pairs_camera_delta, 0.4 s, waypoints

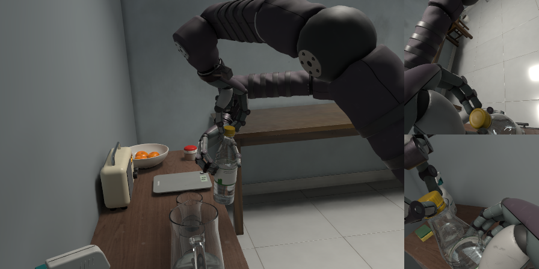R 64 81 942, 30 78 -56, -93 10 -35, 50, tips 15 9 140, 21 73 141, 4 75 140, -13 73 136, -28 72 120. L 69 -19 902, -4 92 38, -78 21 -59, 28, tips 15 -19 140, 24 -62 141, 6 -62 140, -9 -32 70, -22 -32 63. Camera 1358, -6 -96 -27

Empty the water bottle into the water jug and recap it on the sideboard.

R: position x=+0 y=-1 z=+0 rotation rx=-0.2 ry=+0.1 rz=-0.2 grip=-15 thumb thumb_x=+1 thumb_y=+29 thumb_z=-6 index index_x=-1 index_y=-17 index_z=-4 middle middle_x=+0 middle_y=-8 middle_z=-2 ring ring_x=+1 ring_y=-5 ring_z=-1 little little_x=+0 little_y=+0 little_z=+0 | L: position x=+0 y=+0 z=+0 rotation rx=+0.8 ry=+0.1 rz=-0.6 grip=-18 thumb thumb_x=+1 thumb_y=-17 thumb_z=-4 index index_x=-1 index_y=+9 index_z=-3 middle middle_x=+0 middle_y=+8 middle_z=-3 ring ring_x=+0 ring_y=+0 ring_z=-3 little little_x=+0 little_y=+0 little_z=-2
